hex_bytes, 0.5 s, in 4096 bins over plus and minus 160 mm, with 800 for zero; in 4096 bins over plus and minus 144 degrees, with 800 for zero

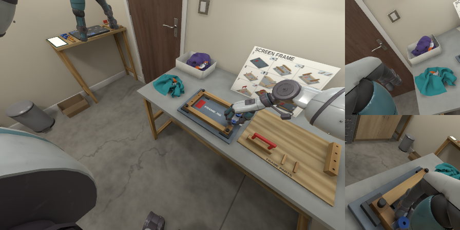R 336 537 380, 1 100 -1, -94 1 33, 16, tips 21 40 152, 33 76 155, 9 78 154. L -270 155 527, 0 100 0, -46 0 -89, 119, tips 21 13 152, 30 -130 154, 6 -130 154. Base. Camera 601, 0 78 62, 100 0 0

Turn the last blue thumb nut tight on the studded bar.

80280B7FB8088009C8FC5800800800800800800800800800800800800800800800000800800800800800800800800800800800800
